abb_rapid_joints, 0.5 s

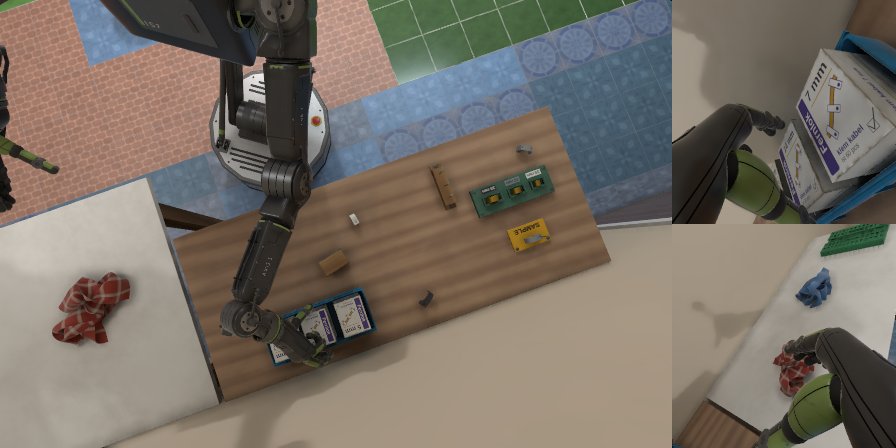R joints 68 54 -47 139 -136 88 -44, 471 -138 326, 52 69 -50, 74 -66 -14, 96, tips 15 -12 123, 21 106 124, 4 106 125, -13 107 122, -28 104 102. L joints 57 12 -14 46 -31 -87 20, 625 427 77, -37 51 -78, -81 -59 0, 96, tips 15 12 123, 23 -105 124, 6 -106 126, -10 -40 66, -22 -39 59. Torso joints 418. Base. Camera 430 421 974, -7 -2 -100, -27 96 0
T_ROB_R: MoveAbsJ [68.1,53.8,-47.0,139.0,-136.2,88.2,-43.6], vmax, fine, tool0;
T_ROB_R: g_MoveTo 96.0;
T_ROB_R: Set_thumb [14.9,-12.0,123.1];
T_ROB_R: Set_index [21.1,105.7,124.2];
T_ROB_R: Set_middle [3.9,106.3,125.3];
T_ROB_R: Set_ring [-12.5,106.7,121.6];
T_ROB_R: Set_little [-28.2,104.4,102.2];
T_ROB_L: MoveAbsJ [56.9,11.9,-14.4,46.0,-31.1,-87.3,20.2], vmax, fine, tool0;
T_ROB_L: g_MoveTo 96.0;
T_ROB_L: Set_thumb [14.9,12.4,122.9];
T_ROB_L: Set_index [23.5,-105.3,124.4];
T_ROB_L: Set_middle [6.0,-106.2,125.5];
T_ROB_L: Set_ring [-9.8,-40.3,65.7];
T_ROB_L: Set_little [-21.6,-38.7,59.5];
Set_torso [418.2];
Set_base [0.0,0.0,0.0];

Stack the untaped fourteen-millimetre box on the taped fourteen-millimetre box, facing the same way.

T_ROB_L: MoveAbsJ [46.4,15.2,-14.7,79.2,-30.6,-98.7,10.3], vmax, fine, tool0;
T_ROB_L: Set_thumb [15.0,12.5,123.1];
T_ROB_L: Set_index [23.4,-104.8,124.8];
T_ROB_L: Set_ring [-9.9,-40.8,65.2];
T_ROB_L: Set_little [-21.4,-38.8,59.5];
